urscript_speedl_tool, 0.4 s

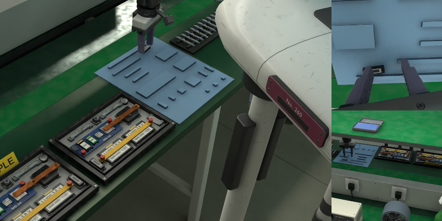R 10 995 1417, -1 100 0, -47 0 -88, 46. Base. Camera 1040, 5 67 74, 100 -7 0

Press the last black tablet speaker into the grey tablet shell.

speedl(in_tool([-0.018, -0.057, 0.003, -0.01, 0.00, 0.17]), a=5)
rq_move(149)
set_base([0.000, 0.000, 0.000])
